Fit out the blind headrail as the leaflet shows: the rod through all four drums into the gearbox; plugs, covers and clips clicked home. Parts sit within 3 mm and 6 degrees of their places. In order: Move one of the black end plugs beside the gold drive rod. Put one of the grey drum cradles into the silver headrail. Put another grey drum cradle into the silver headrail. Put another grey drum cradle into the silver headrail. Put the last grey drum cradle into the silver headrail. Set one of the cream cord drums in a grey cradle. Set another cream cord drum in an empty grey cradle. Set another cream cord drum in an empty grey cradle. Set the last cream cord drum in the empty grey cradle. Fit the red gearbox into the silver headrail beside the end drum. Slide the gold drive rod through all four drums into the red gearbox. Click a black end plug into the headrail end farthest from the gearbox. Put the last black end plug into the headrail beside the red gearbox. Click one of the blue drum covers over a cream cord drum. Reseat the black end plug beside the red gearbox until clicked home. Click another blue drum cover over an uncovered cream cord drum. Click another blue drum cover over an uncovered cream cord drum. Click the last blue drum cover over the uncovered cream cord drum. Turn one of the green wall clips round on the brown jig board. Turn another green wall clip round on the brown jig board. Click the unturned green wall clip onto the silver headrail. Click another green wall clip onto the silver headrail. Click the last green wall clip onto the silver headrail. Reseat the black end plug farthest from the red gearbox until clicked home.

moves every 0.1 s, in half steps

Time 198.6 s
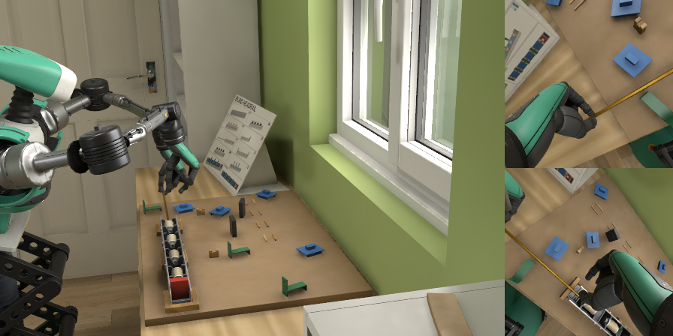C517 R439636658463591481583542536011t514529624i516566625m507543574r490541565l478539560e412585576 L421656712452587489415450480000t515462624i516446626m507455562r490457556l478458551e360587768

R549488439505438478500 L508500455
R552494436510438477500 L510498454
R553496435513438477500 L511500456
R553498435514438479500 L508498455
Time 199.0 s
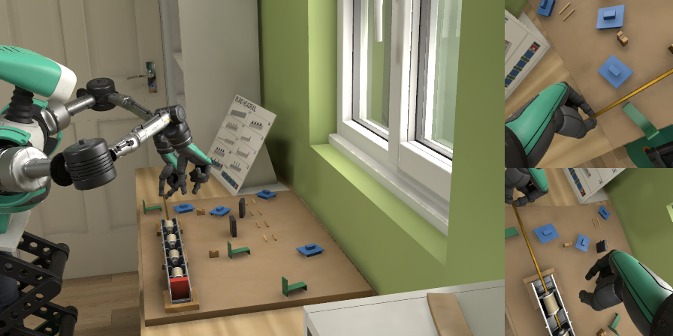C517 R450635645488596476564526572011t514529624i516566625m507543574r490541565l478539560e407590561 L423656702452587489416450480000t515462624i516446626m507455562r490457556l478458551e366587764

R550498435515438480500 L508498455
R552500434516440482500 L508500455e529494475
R550500438518444484500e473524460 L508500455e528490471
R542500447517452489500 L508498455
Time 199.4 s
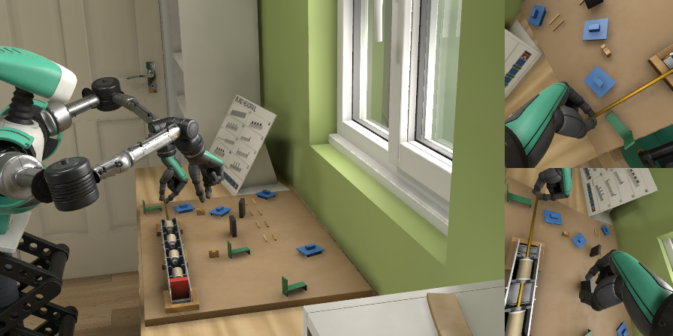C517 R462635632509599488529509595011t514529624i516566625m507543574r490541565l478539560e400597550 L425657693451587489416450480000t515462624i516446626m507455562r490457556l478458551e372586758

R533496458514462492500 L509496457
R525500470509472495500 L508500458
R516500482506482498500 L508500455
R507500492 L508498455
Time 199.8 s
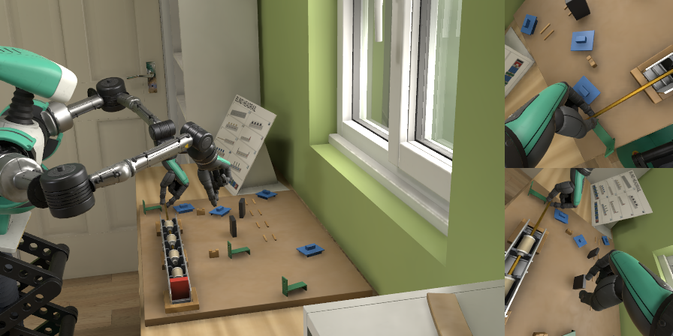C517 R468635626514599499508500600011t514529624i516566625m507543574r490541565l478539560e399599549 L427656683452587489415450480000t515462624i516446626m507455562r490457556l478458551e378585752

L508498455
R499498498499500498500 L508498455e524498466
L509500457e523494464
R500500500 L509500457
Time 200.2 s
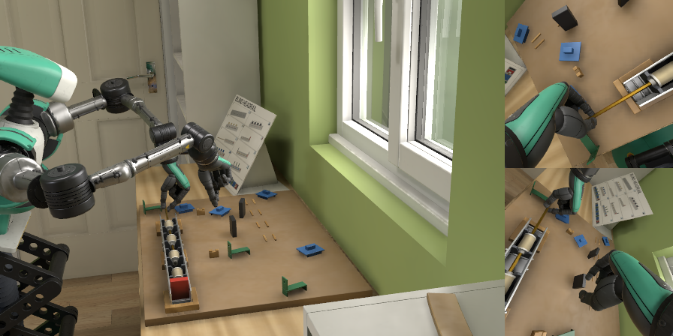C517 R468635625515599499507500600011t514529624i516566625m507543574r490541565l478539560e399599549 L429656674452587489415450480000t515462624i516446626m507455562r490457556l478458551e383585744

L508500455
L508498455
R498498501 L508498458
L507498461
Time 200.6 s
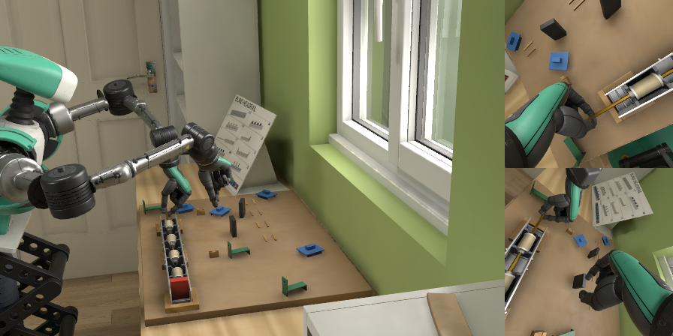C517 R468635625515599499507500600011t514529624i516566625m507543574r490541565l478539560e399599549 L430657664452587489415450480000t515462624i516446626m507455562r490457556l478458551e387585737

L506498469
L502500480
L501498492
L500498497
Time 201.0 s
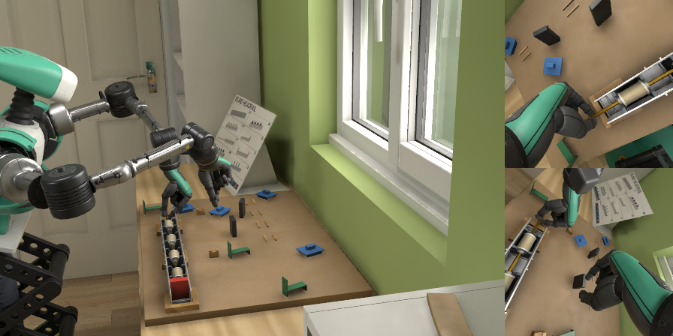C517 R468635625515599499507500600011t514529624i516566625m507543574r490541565l478539560e399599549 L431657660452587489415450480000t515462624i516446626m507455562r490457556l478458551e389586733

hold
hold
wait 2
Lt500496499i501505499
Lt500499500i500501500
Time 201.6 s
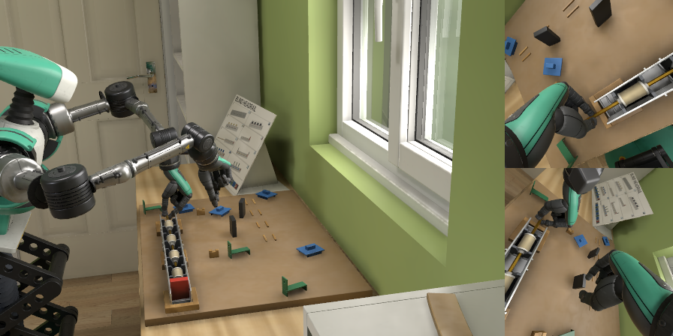C517 R468635625515599499507500600011t514529624i516566625m507543574r490541565l478539560e399599549 L431656660452587488415450480000t515462624i516445626m507455562r490457556l478458551e389586733

Lt500501500i500499500
Lt500502500
Lt500502499i500498499
Lt500503500i500498500
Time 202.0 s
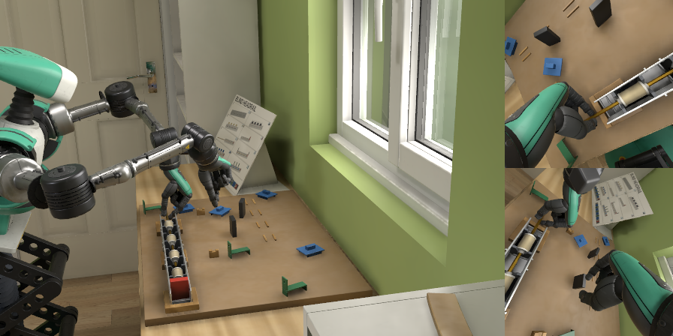C517 R468635625515599499507500600011t514529624i516566625m507543574r490541565l478539560e399599549 L431656660452587488415450480000t515464624i516444626m507455562r490457556l478458551e389586733

Lt500509500i499489499m500501504r500502504l501502502
Li499489499l500501503
Li499493499m500501508r500502507l501502506
Lm499500505l500501504
